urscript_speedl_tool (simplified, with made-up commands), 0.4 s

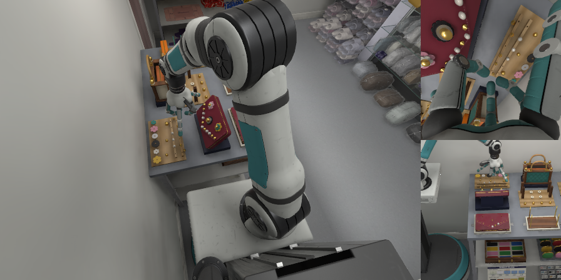R -122 657 516, 0 100 0, -95 0 30, 19, tips 0 -17 133, 113 -37 129, 10 14 133, -10 14 133, -113 -37 129. Base. Head -12 60. Camera 824, 0 87 50, 100 0 0

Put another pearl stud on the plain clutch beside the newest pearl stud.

speedl(in_tool([0.074, 0.118, 0.171, 0.02, 0.00, 0.64]), a=5)
rq_move(225)
set_thumb([0.000, 0.000, 0.000])
set_index([0.000, 0.000, 0.000])
set_middle([0.000, 0.000, 0.000])
set_ring([0.000, 0.000, 0.000])
set_little([0.000, 0.000, 0.000])
set_base([0.000, 0.000, 0.000])
set_head([0.00, 0.00])
